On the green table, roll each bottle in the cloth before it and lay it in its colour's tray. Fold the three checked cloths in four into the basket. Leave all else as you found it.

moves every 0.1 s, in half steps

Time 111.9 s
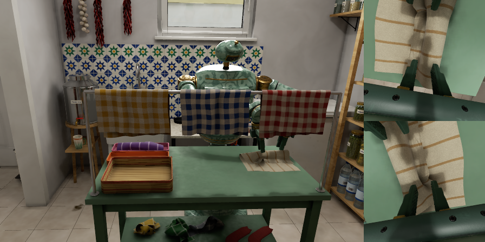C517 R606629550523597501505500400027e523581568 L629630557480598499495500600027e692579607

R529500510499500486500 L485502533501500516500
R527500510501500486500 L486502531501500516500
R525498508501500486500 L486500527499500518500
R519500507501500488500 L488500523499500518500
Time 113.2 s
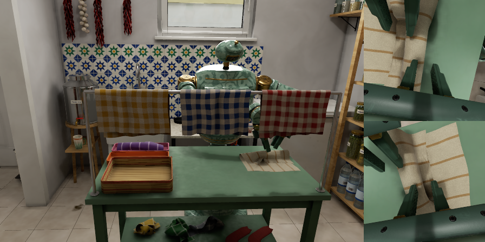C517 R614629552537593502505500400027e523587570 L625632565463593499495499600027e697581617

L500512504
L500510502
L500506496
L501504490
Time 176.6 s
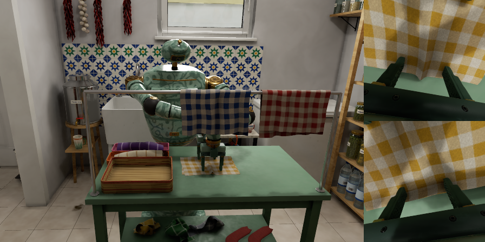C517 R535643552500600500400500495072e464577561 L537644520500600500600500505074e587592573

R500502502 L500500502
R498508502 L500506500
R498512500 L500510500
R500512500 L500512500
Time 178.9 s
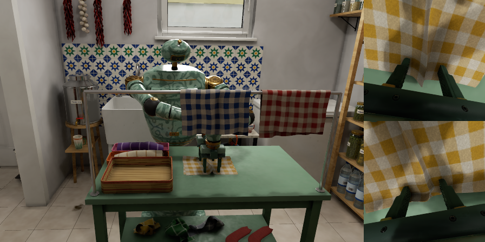C517 R535645552500600500400500495056e464578562 L537646520500600499600500505055e586594574

R498506500500500500494 L502506500502500500495
hold
hold
hold
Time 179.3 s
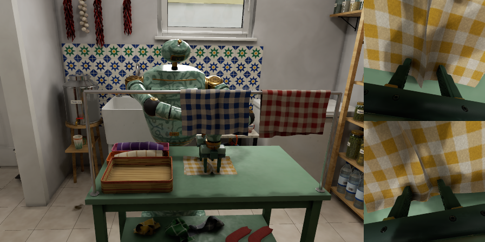C517 R535645552501600500400501495050e464578562 L537646520499600500600501505050e586594574

R498506500500500502495 L500504500500500498494
hold
hold
hold
R498506500500500500494 L502506502500500500495
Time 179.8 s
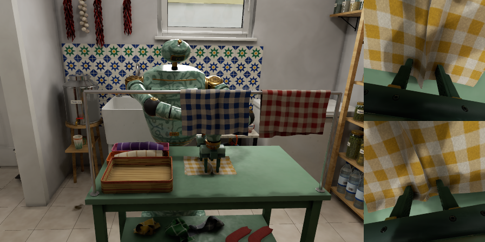C517 R535645552500600500400500495045e464578562 L537646520500600500600500505044e586594573

hold
R500506500
hold
R500506500500500500494 L502504500502500498494
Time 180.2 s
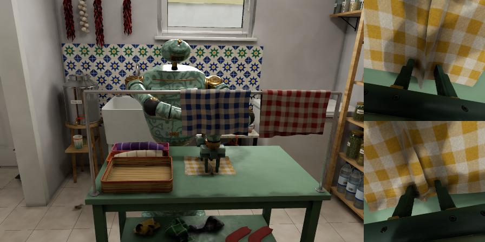C517 R535645552500600500400500495039e464578562 L537646520500600499600500505040e586594574

hold
hold
hold
R498506500500500500495 L502506502500500500495
hold
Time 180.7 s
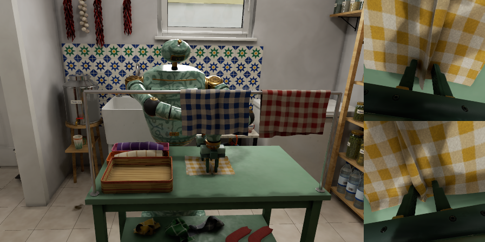C517 R535645552500600500400500495029e464578562 L537646520500600500600500505029e586594573

hold
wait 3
R500506500502500500494 L502504500502500498494
hold
hold
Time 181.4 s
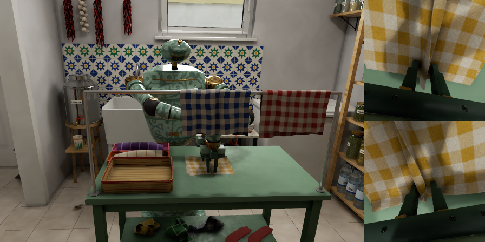C517 R535645552500600500400500495024e464578562 L537646520500600500600500505023e586593573

hold
R500506500500500502494 L502506502500500500494
hold
hold
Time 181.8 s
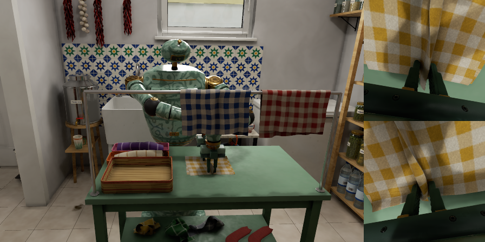C517 R535645552500600500400500495018e465578562 L537646520500600499600500505018e586594573

hold
R498506500500500500494 L502504502500500500494
hold
R498506500500502500497
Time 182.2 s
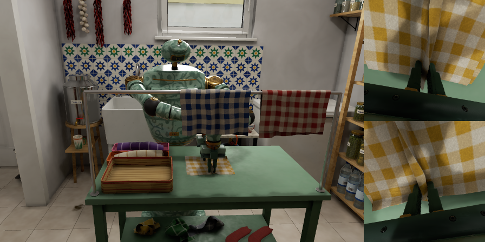C517 R535645552500600500400500494013e464578562 L537646520500600499600500505012e587594574

L500504500502500498500
R498506500500500500497 L500504500502500498496
hold
R498506500500500500497 L502504502500498500497
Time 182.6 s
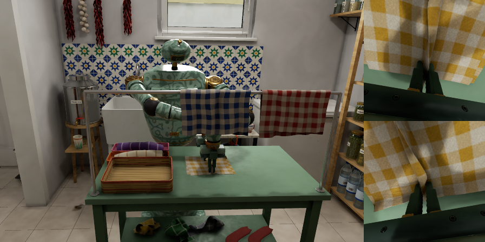C517 R535645552500600500400500495009e464578562 L537646520500600500600500504007e586594573

hold
R498506500500500502497
hold
hold
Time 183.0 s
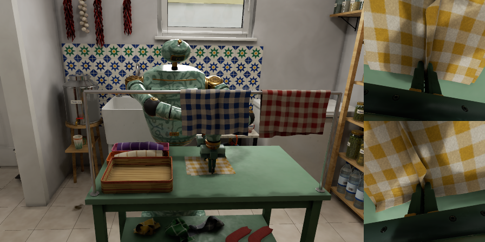C517 R535645552500600500400500495003e464578562 L537646520500600499600500505004e586594573

R498506500500500500504
hold
hold
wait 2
R498496500 L502496500
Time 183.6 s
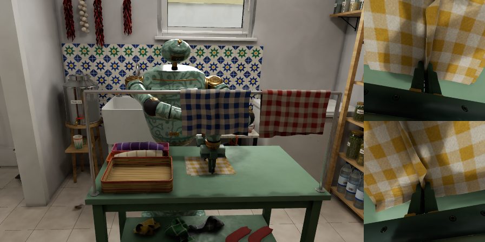C517 R535645552500600500400500495003e464578562 L537646520500600500600500505004e586594573

R498486500 L502484500
R500474500 L502472500
R500468500 L500466502
R500466502 L500464502
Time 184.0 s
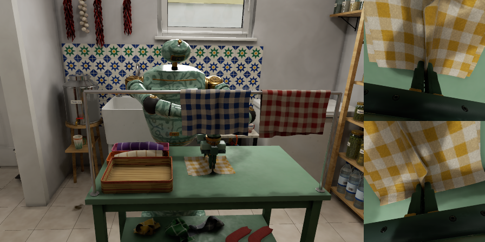C517 R535640552500600500400500495003e464575561 L537640520500600500600500505004e587591573

R500464500 L500464500
R500464500 L500466500
R500468500 L500468500
R500476502 L500474502
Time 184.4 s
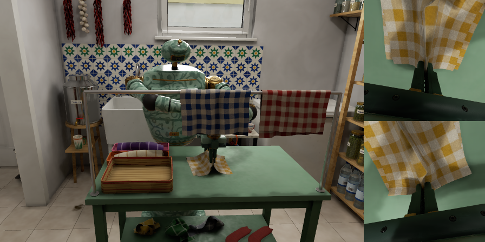C517 R535633552500600500400500495003e463571560 L537633520500600500600500505004e588586571

R500480502 L500480500
hold
hold
R500500500 L500498502
L500498502
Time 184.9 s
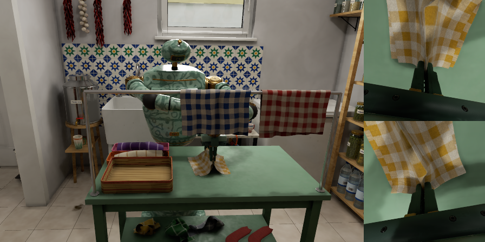C517 R535631552500600500400500495003e463569560 L537631520500600500600500505004e588584571

hold
R500498502
R498484500 L498484500
R496464498500498500500 L496464500
R494446500 L496446500500498500500
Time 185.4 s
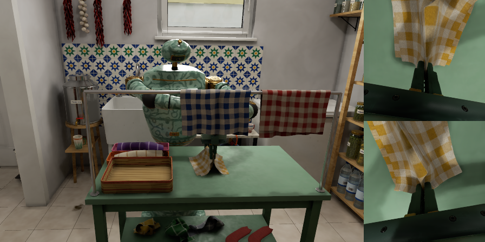C517 R535628551500600500400500495003e463567559 L537628520500600500600500505004e588582570

R494436500500498500500 L496436498
R492432497500498500500 L494432498500498500500
R490434497500498500500 L492434497500496500500
R490442497500498500500 L492442497
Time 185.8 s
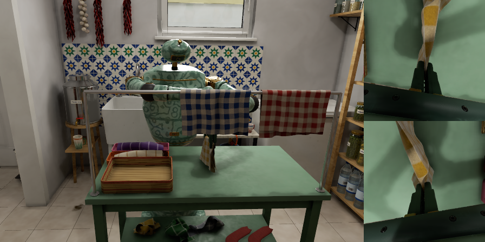C517 R533613551500600500400500493003e460557559 L536613519500600500600500507004e588572568

R488450495500496500500e492480497 L492450497500498500500
R484460495500488502500e490484497 L490460495500488502500
R477470492498480506500e488484497 L486470495498478506500
R465474489497474508500 L480474495496474506500
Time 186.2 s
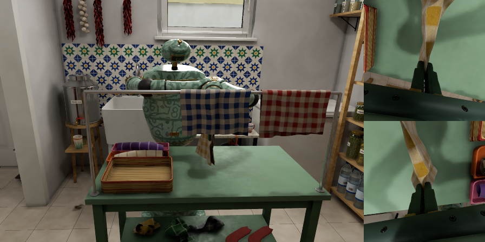C517 R529604550498600499401498484003e458553558 L533604518498600499599502516004e587566566

R455476485497472508500 L477474492496472506500
R445476482497472508500 L469476490497472508500
R439478479497472508500 L467478489495472508500
R434480477497474508500 L465480489495472508500
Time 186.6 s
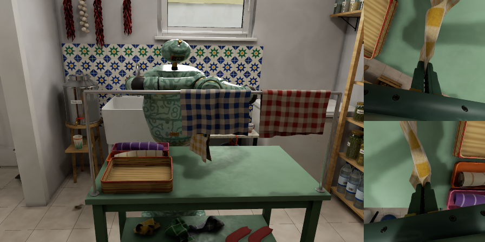C517 R518598545494600495408492463003e449550555 L527598516493600495593508537004e584562565

R428482474495474508500 L463482489495474508500
R426484472495472508500 L461482489495474508500
R424486470497472508500e440504491 L459484489495472508500
R426488470497472508500e442508494 L459488487496472506500
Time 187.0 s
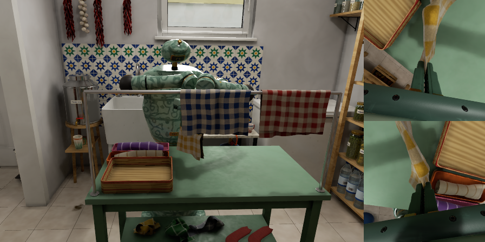C517 R502595539490599490418486445003e435549553 L518595513489599491582514555004e579559563

R428490470497474508500e440506497 L459490485496472506500
R430492469497474510500e446510498 L459492487495472508500e473500490
R434494469495472510500 L463494485495472508500
R438498467493472508500 L465498483494474506500
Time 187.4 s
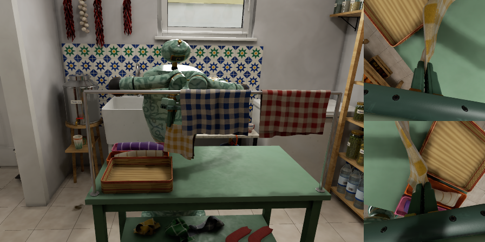C517 R488593533487598486430481431003e423552553 L510593511487598486570519569004e573558561

R441502463494476506500 L463498481490474503500
R439504459492476505500 L462502477488474503500
R437506455490476505500 L460504475488474503500
R438508449490476505500e455550509 L458508473488474501500
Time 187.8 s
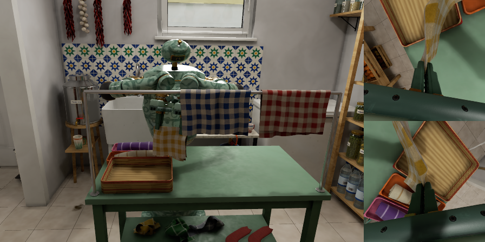C517 R473594522488596476448473419003e411558554 L499594506486596476552527581004e565558559

R438510445492474505500e459558511 L456508473488474501500
R436512443492474505500e463558513 L456508473490476503500
R438510443490476505500e469558514 L456510473490476503500
R442510443488476505500 L456512473488474501500
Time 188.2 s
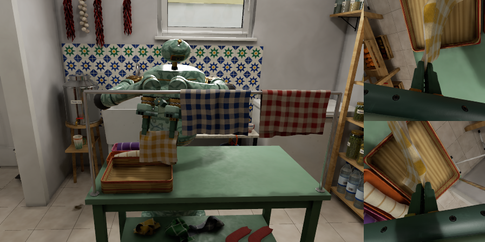C517 R460596510491594467466466412003e403571557 L489596500489594468535534587004e554557557

R444512444490476505500 L458510473488474501500
R446512446490476505500 L460508475488474501500
R450512448488476505500 L464508475488474503500
R455510453488476505500 L470508478488474503500
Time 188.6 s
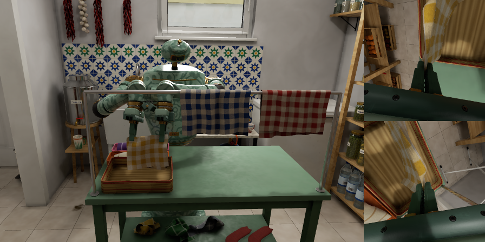C517 R449598497496591458484458410003e400582560 L479598494495591459516542589004e541558558

R459508459490476505500 L473508480488474501500
R467506465490476505500 L479504482488474501500
R472504472490478505500 L487502487490476501500
R481502483492486503500 L497502492494484502500
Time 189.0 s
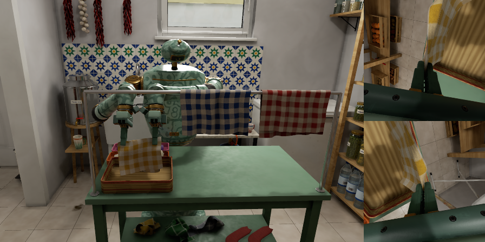C517 R442600490502587452502451413003e398588563 L472600491501587451498549587004e531558559

L504500496496492500500
hold
L510498499
hold
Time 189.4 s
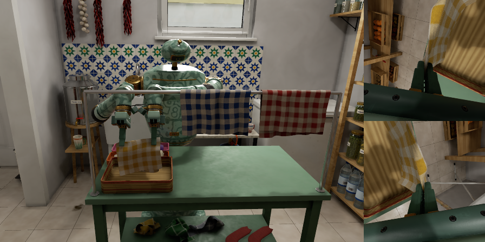C517 R442600489503587450505450414003e397588563 L472600491501587450495550587004e530558560

hold
hold
hold
hold
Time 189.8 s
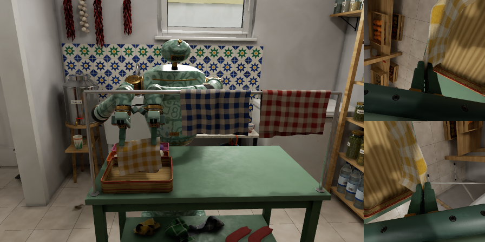C517 R442600489503587450505450414003e397588563 L472600490501587450495550587004e530558560

hold
hold
hold
hold
